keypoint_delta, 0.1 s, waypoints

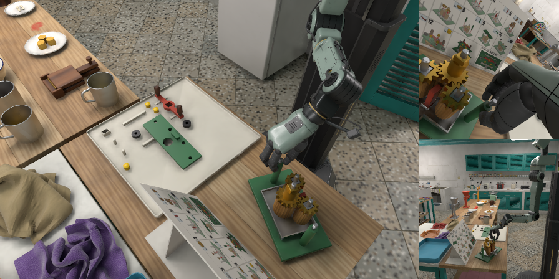R 203 702 463, -3 100 -1, -93 -3 -36, 22, tips 20 36 148, 30 77 150, 8 77 149, -14 51 67. Base. Camera 823, 0 79 61, 100 0 0

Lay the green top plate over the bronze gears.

R490483499505499503497499500t500498500i501502500m500503500r500499504 B500500500
